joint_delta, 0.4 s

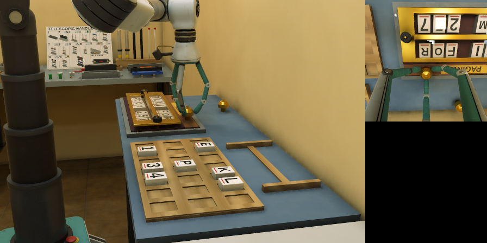R joints 27 44 -59 115 44 -88 9, 442 -193 45, 3 2 -100, 64 76 3, 36, tips 0 -23 198, 21 12 199, -22 13 199. Torso joints 526. Base. Camera 26 -1263 360, 34 90 -29, 94 -35 0

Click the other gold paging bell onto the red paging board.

R508504507515512483507507t500495501i504502500m498501500 B500500500
